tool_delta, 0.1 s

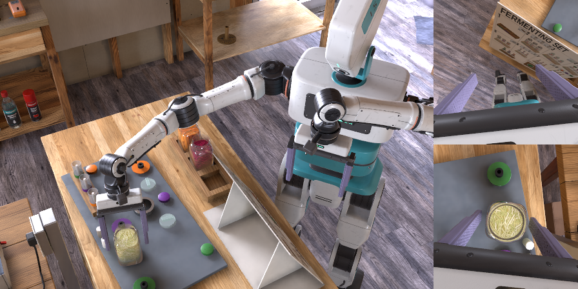R -281 1290 926, 7 94 -33, -98 0 -21, 104. L 247 1000 901, 0 100 0, -91 0 41, 128. Base. Camera 1374, -1 69 72, 100 1 0

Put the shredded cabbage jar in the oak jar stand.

R500500500500500500460 L500500500
